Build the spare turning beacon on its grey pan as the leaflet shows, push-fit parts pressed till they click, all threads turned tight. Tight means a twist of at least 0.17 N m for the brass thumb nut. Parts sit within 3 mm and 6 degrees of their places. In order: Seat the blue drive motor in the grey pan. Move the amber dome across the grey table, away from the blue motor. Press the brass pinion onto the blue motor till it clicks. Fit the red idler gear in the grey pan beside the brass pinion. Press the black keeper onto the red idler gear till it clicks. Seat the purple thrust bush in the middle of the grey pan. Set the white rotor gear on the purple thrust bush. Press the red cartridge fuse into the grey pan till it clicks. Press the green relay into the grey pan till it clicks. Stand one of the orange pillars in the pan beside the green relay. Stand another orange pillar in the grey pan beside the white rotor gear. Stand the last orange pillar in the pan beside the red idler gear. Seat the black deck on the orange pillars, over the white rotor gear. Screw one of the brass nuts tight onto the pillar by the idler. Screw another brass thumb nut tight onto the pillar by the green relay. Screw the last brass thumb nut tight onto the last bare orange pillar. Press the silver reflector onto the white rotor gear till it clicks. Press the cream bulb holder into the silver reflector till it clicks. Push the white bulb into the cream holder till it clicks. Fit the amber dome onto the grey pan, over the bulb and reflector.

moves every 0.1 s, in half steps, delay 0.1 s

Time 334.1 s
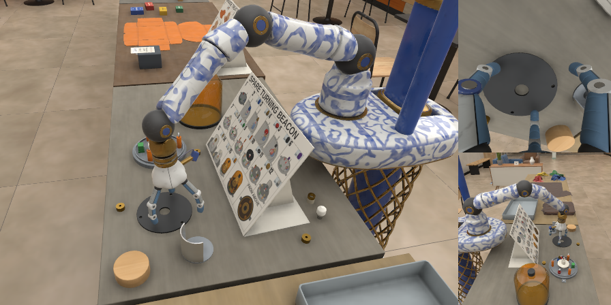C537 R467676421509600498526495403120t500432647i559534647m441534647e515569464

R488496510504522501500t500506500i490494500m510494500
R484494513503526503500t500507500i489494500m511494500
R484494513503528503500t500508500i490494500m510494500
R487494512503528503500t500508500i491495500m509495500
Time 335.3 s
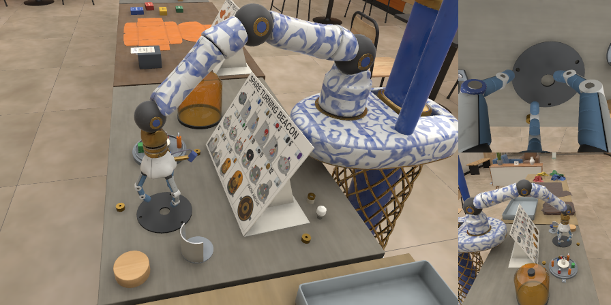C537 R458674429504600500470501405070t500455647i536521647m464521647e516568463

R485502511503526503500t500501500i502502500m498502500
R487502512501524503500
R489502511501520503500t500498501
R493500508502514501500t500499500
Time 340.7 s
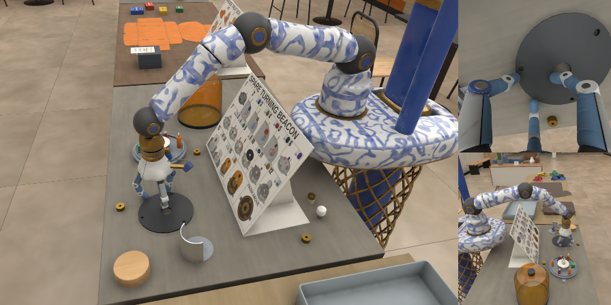C537 R455680433500600502446502416057t500464646i532519646m468517646e515572462

hold
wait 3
R500502500498500499500
R500502500496500499500
R499502502496500499500
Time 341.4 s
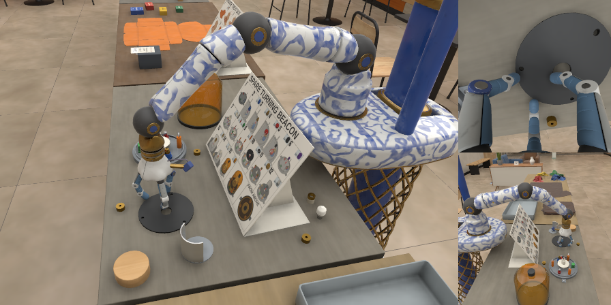C537 R455680433501600501446501416057t500464646i532519646m468517646e515572462

R499502502496500499500
hold
hold
hold
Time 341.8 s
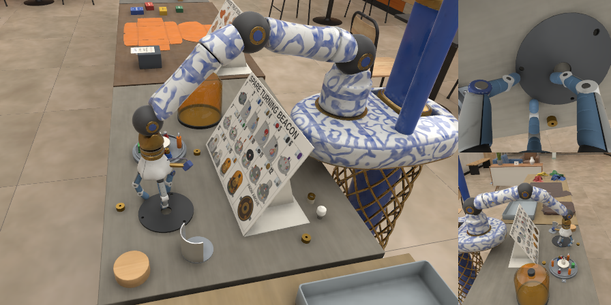C537 R454680433502600499446500416057t500464646i532519647m468517646e514573463

R500500500500500500500
R501498498
R501496498502500501500
R500496500504500501500
R500494500503500503500
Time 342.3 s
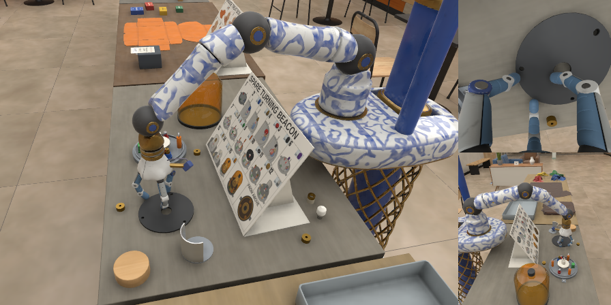C537 R455679433501600501446501416057t500464646i532519647m468517646e515572463

R500494500503500503500
R501492498504500501500
R501492498504500501500
R501492498504500501500
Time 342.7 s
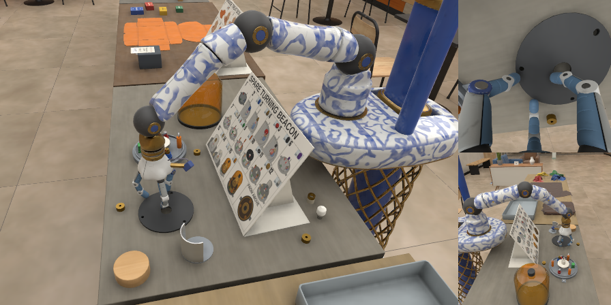C537 R455678433500600504446503416057t500464646i532519647m468517646e515571461

R500494500504500501500
R500496500504500501500
R500496500
R502496501502500501500
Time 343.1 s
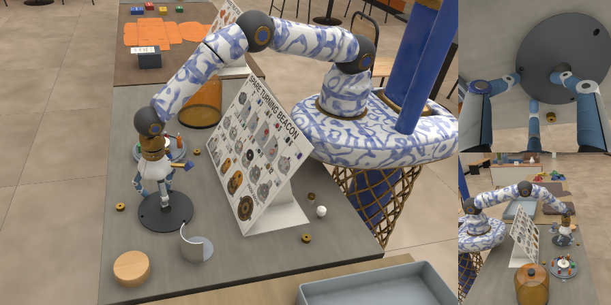C537 R455677433498600506446505416057t500464646i532519647m468517646e516571459

hold
hold
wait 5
R499498497497500501500
hold
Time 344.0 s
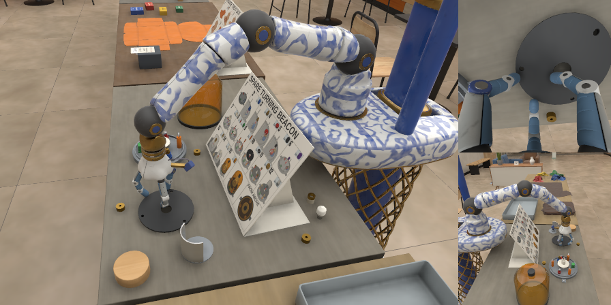C537 R455677433498600507446505416057t500464646i532519647m468517646e517570459

R498496495496500500500
R498496493494500500500
R497496490494500500500
R495496490492500499500
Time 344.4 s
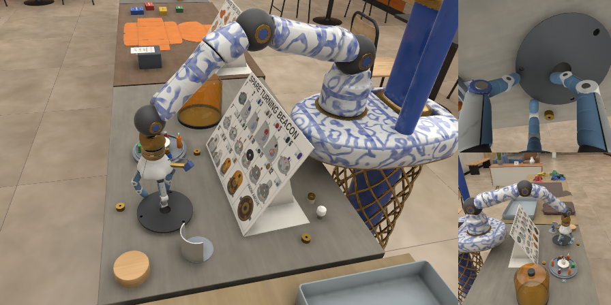C537 R454677432497600504446502416057t500464646i532519647m468517646e516570460

R494496487489500500500
R493496485489500500500
R494498483489500500500
R493502480487500500500
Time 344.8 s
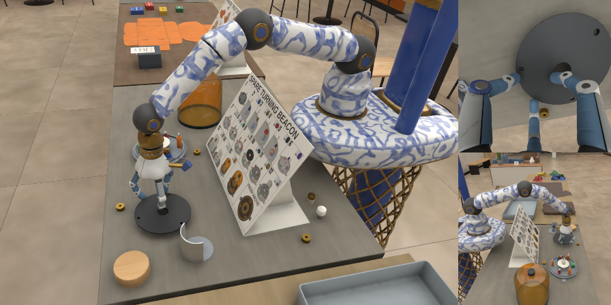C537 R453676429498600497446497416057t500464646i532519647m468517646e516570462

R493502480487500501500
R491502479487500501500
R492500476487500501500
R489498477487500500500
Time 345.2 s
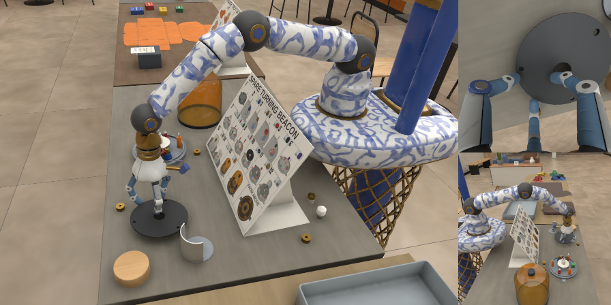C537 R451677423497599487446488417057t500464646i532519647m468517646e514573464

R492496476487500500500
R490496475487500501500
R490496475489500502500
R492496476489500500500
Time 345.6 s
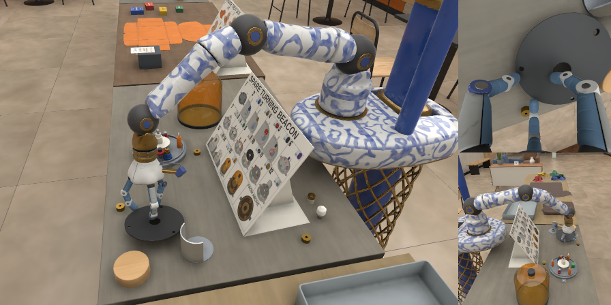C537 R449676417497598478446480418057t500464646i532519647m468517646e513576465

R493496474490500498500
R490498475492500499500
R492500476494500500500
R492498476496500500500
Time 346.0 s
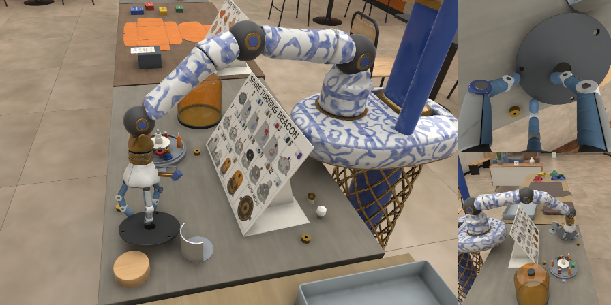C537 R447676413497596473446476419057t500464646i532519647m468517646e512579465

R494498476
R493498478497500501500
R493498480
R493500480
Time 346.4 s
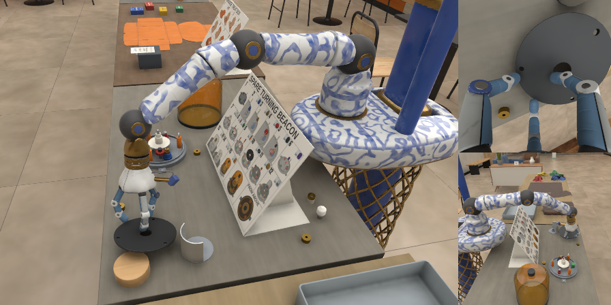C537 R446676407497596471446474420057t500464646i532519647m468517646e513583462

R494500483
R495500485
R496498488
R497498490
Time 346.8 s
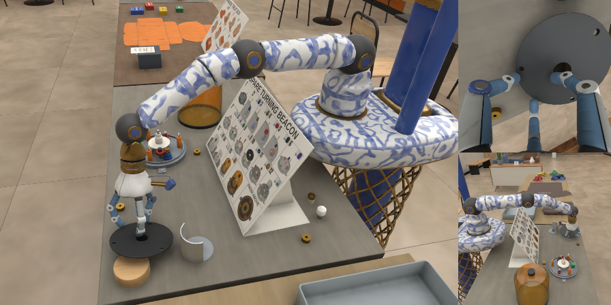C537 R444676404497596471446474420057t500464646i532519647m468517646e513588459

R496498492
hold
hold
hold
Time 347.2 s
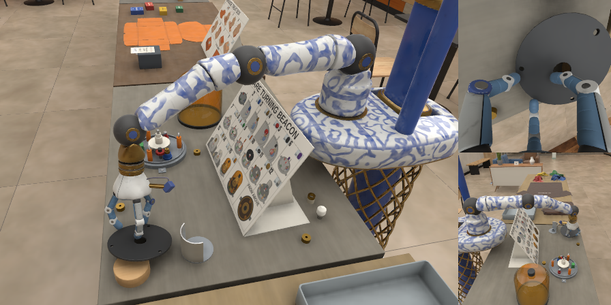C537 R444676402497596471446474420057t500464646i532519647m468517646e514591457

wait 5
R500500500
R500502500
R500504500
R500504500
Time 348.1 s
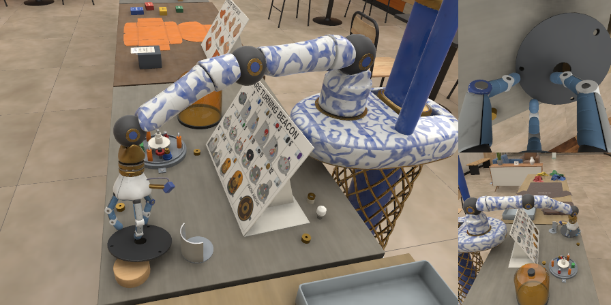C537 R444676402497596471446474420057t500464646i532519647m468517646e514591457

R500502500
R500502500
R500502500
R500502500
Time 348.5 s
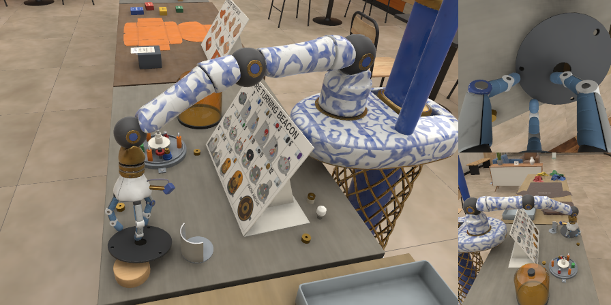C537 R444677402497596471446474420057t500464646i532519647m468517646e514592457

hold
R500502500
hold
R500498500
